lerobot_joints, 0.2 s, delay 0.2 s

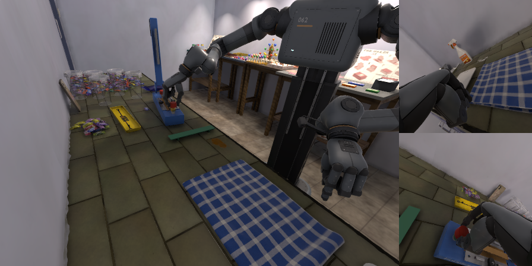R joints 11 64 -28 112 24 -75 78, 554 -382 100, 0 1 -100, 81 -59 -1, 12, tips 19 26 124, 25 64 125, 6 45 63, -14 42 56. L joints 15 43 -43 104 -16 -70 84, 599 254 70, 30 15 -94, -85 -40 -34, 0, tips 24 -44 81, 24 -47 124, 6 -44 75, -13 -41 67. Torso joints 662. Base. Camera 1030 231 395, -64 -59 -50, -70 72 4
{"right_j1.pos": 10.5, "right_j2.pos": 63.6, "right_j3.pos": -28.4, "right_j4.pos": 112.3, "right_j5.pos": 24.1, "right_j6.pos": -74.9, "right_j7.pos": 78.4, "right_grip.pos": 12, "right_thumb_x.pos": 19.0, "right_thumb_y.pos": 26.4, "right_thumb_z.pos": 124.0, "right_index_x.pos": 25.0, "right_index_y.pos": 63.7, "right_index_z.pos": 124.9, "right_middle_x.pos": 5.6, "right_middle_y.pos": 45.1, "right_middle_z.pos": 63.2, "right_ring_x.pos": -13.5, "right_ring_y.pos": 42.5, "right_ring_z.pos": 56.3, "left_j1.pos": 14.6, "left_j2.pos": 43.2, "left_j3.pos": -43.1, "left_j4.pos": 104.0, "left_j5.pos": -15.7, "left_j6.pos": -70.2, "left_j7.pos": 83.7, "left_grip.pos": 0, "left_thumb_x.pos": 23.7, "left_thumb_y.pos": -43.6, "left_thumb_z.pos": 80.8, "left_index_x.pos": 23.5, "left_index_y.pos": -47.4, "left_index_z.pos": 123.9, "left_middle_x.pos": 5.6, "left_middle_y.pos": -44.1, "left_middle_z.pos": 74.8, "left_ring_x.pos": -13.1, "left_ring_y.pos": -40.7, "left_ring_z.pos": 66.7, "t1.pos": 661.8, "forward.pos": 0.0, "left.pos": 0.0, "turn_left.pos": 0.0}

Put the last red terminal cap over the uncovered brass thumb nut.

{"right_j1.pos": 10.5, "right_j2.pos": 63.4, "right_j3.pos": -29.1, "right_j4.pos": 111.8, "right_j5.pos": 23.0, "right_j6.pos": -74.8, "right_j7.pos": 78.4, "right_grip.pos": 0, "right_thumb_x.pos": 25.1, "right_thumb_y.pos": 67.4, "right_thumb_z.pos": 105.0, "right_index_x.pos": 22.0, "right_index_y.pos": 26.4, "right_index_z.pos": 103.8, "right_middle_x.pos": 5.6, "right_middle_y.pos": 44.6, "right_middle_z.pos": 63.4, "right_ring_x.pos": -13.4, "right_ring_y.pos": 42.5, "right_ring_z.pos": 56.3, "left_j1.pos": 14.6, "left_j2.pos": 43.3, "left_j3.pos": -43.1, "left_j4.pos": 104.0, "left_j5.pos": -15.7, "left_j6.pos": -70.2, "left_j7.pos": 83.7, "left_grip.pos": 0, "left_thumb_x.pos": 23.7, "left_thumb_y.pos": -44.0, "left_thumb_z.pos": 80.9, "left_index_x.pos": 23.3, "left_index_y.pos": -46.8, "left_index_z.pos": 123.9, "left_middle_x.pos": 5.6, "left_middle_y.pos": -43.9, "left_middle_z.pos": 75.4, "left_ring_x.pos": -13.5, "left_ring_y.pos": -40.7, "left_ring_z.pos": 66.6, "t1.pos": 661.8, "forward.pos": 0.0, "left.pos": 0.0, "turn_left.pos": 0.0}
